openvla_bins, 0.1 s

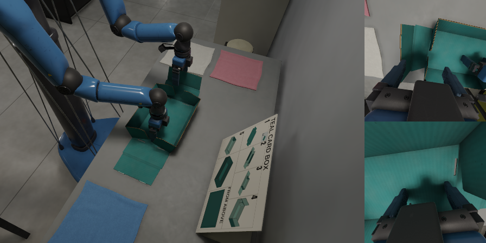R -107 44 1107, -6 60 80, -33 74 -58, 93. L -9 -210 1122, -6 59 80, -39 72 -57, 94. Base. Camera 934, 6 -60 -80

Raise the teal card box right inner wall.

128 128 128 128 128 128 254 127 128 127 128 128 128 254 128 128 128
